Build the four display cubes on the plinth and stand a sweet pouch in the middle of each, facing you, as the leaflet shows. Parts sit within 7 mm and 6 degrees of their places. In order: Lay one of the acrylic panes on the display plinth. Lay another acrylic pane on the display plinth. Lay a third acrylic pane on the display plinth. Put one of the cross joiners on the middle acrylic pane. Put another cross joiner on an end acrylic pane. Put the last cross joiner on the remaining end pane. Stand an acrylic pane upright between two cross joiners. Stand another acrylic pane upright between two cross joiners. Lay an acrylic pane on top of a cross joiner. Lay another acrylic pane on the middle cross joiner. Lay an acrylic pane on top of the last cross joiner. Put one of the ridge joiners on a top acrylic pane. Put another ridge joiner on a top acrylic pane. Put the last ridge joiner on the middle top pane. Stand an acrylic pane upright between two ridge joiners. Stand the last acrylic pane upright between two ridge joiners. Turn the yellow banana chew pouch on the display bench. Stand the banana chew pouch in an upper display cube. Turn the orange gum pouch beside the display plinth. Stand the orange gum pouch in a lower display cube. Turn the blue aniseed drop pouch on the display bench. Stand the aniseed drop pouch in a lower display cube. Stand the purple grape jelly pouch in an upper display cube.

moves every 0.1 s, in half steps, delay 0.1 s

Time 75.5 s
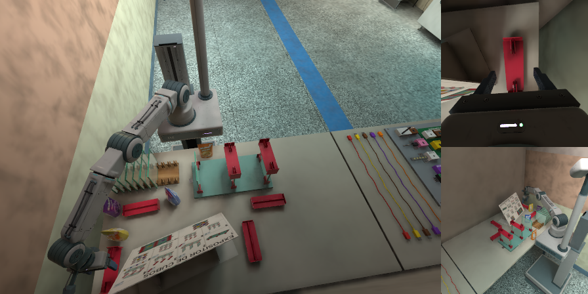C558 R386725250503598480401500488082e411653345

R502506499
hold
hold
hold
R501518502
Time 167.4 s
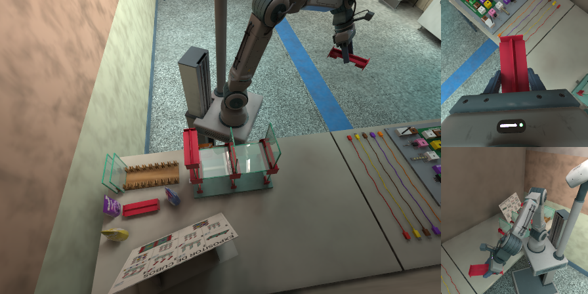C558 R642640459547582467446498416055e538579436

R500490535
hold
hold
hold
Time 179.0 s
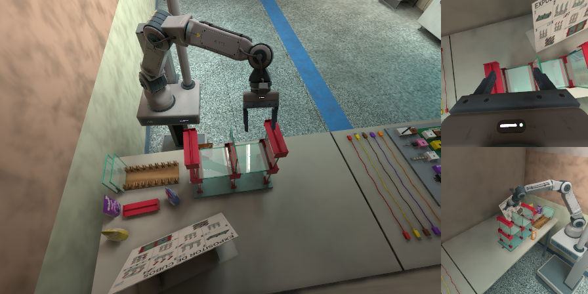C558 R529640355506584446400506499082e446590424

R380478461512526493500
R377492460512528493500
R377502460512528493500
R377516460512530493500
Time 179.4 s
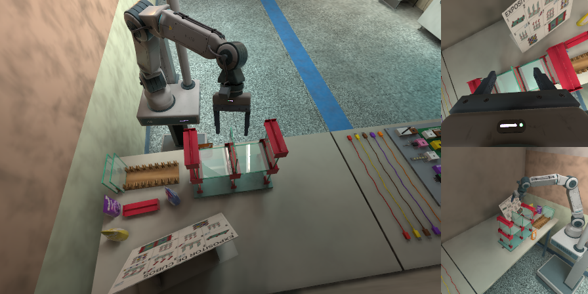C558 R501636345501589454403512521082e430584428

R379526459512530493500
R382538460512532493500e460494495
R386548463512532493500
R389560465511534496500
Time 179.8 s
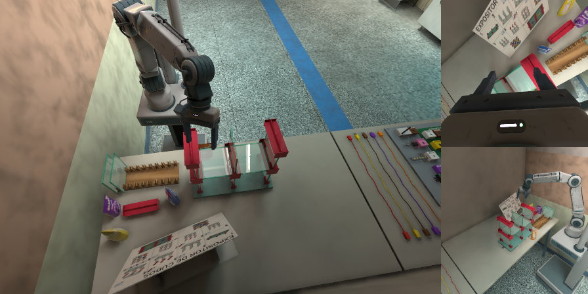C558 R479641338497592461409514540082e424582428

R393566467511534496500
R397572467511534496500
R399578466510534497500
R405584468510534497500
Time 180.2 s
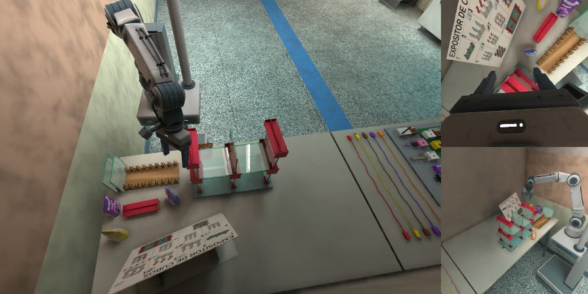C558 R457654331492595470422513562082e419583424

R408588470509532499500
R409590472509532499500
R415594473507532500500
R418598474507530500500
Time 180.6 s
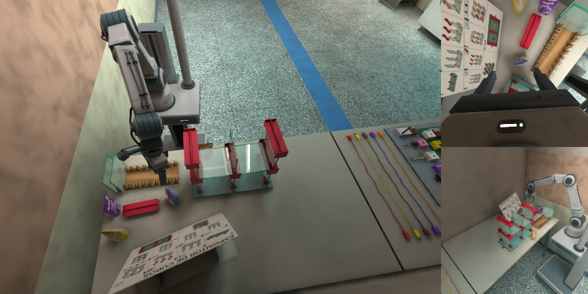C558 R435675324487597480442509581082e416588412

R421600476507530500500
R423600475505528501500
R427602478505526501500
R430606479504524502500e482552437
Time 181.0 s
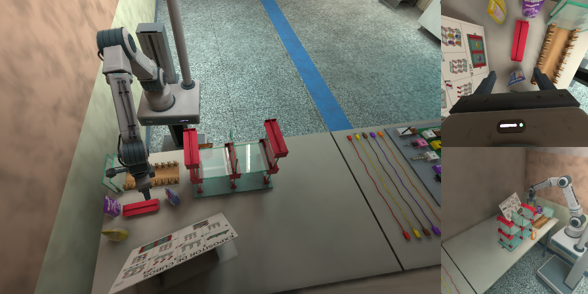C558 R421693319484598488458504591082e414594403

R432608479504522502500
R441608481503520501500
R450604483501516502500
R469586490501510502500
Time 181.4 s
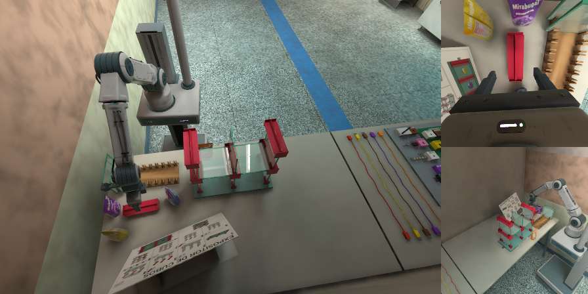C558 R407715315481598494473501596082e410606390

R485562495501506502500
R496532498
R500512500
hold
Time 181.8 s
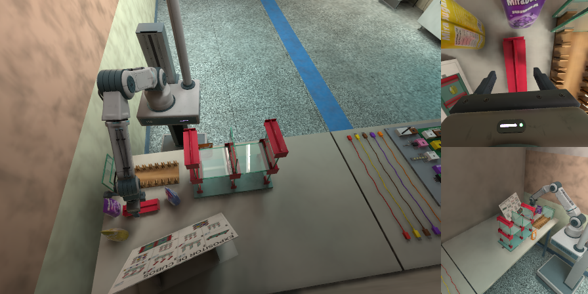C558 R402729313479598496479500598082e410615383

hold
R500500500
hold
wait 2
R500516504
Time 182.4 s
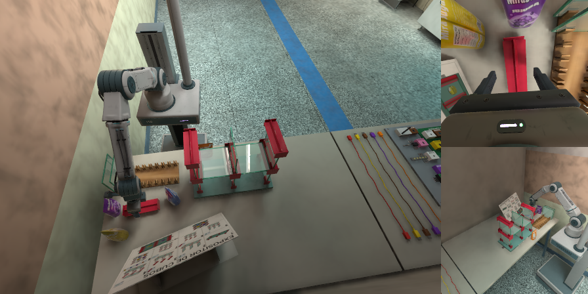C558 R402729313479598495479500598082e410615383

R501532506499500498500
R500544504
R498544501
R500540500
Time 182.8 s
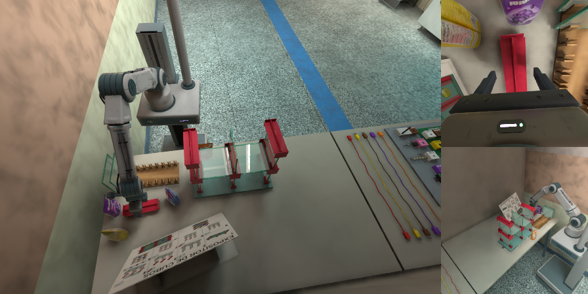C558 R402735314480598495479500598082e411617381

R502530499
R500516500
R501506502
hold
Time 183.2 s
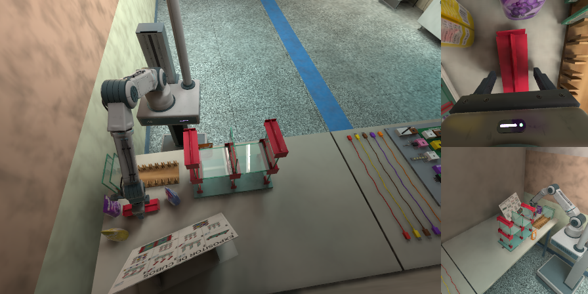C558 R403741314480598495479501598082e411621378

R502500499502500499460
R499498498502500499460
R498500501500500500460
R501500502500500500490
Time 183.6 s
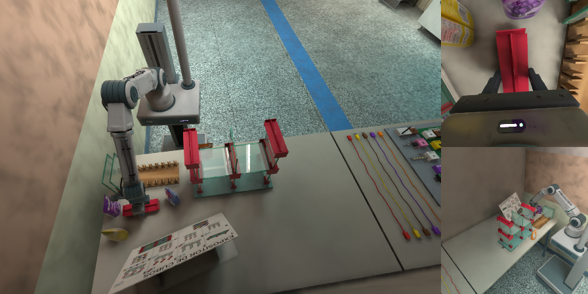C558 R403742314481598496479500598055e411621378

R501500502500500500490
R499500498500500500490
hold
R500500500
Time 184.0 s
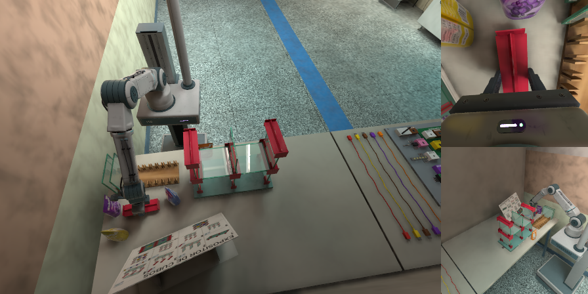C558 R403742314480598496479500598055e411621378

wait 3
R500476500
R500448500e491468519
R504416502e491450533
R508398507e496442541
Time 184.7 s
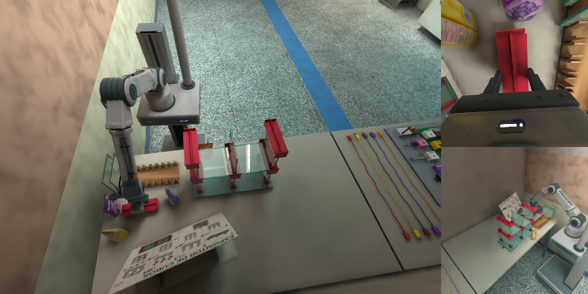C558 R403737314481598496479500598055e410618380

R521384508e504438551
R530380512e508440553
R538380517e512444556
R543382519e513448555
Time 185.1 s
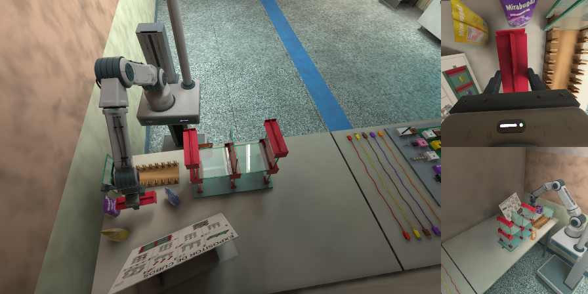C558 R406714316481598495479500598055e411606390

R550384522
R553386523
R558390524502494499500
R561392525502486499500
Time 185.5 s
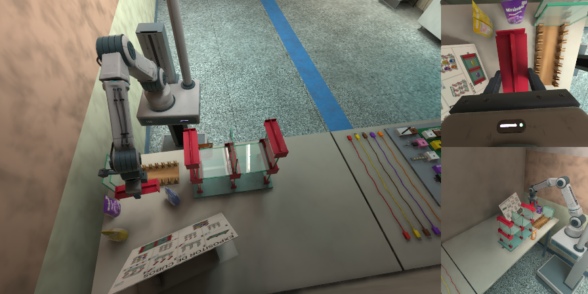C558 R416690320481598495478500598055e414595402

R566396526502476499500
R570398529503468498500
R575402530502462496500
R578406531502458496500
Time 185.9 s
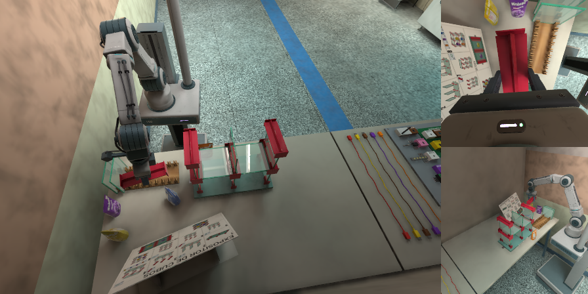C558 R430668326482598494463499593055e417589411

R582412533502454496500
R587416535502452496500
R593422536501450497500
R599430539501448497500
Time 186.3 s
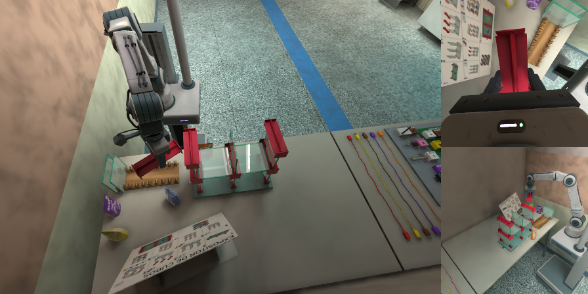C558 R449647333488599490432500573055e420585420

R605440541499448498500
R610450542499448498500
R614464545500448500500
R617478545498450501500
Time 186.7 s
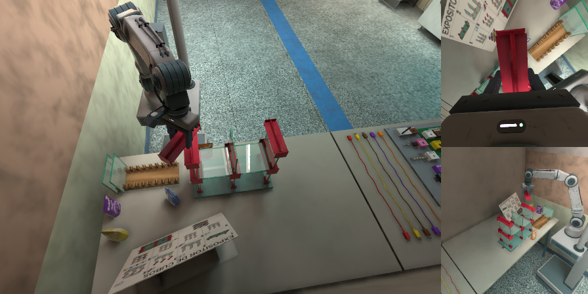C558 R468636341493599486412501547055e423584422

R617498545497452499500e528508493
R616516544496454500500e529510490
R608540541496458500500e532512491
R599560539496462500500
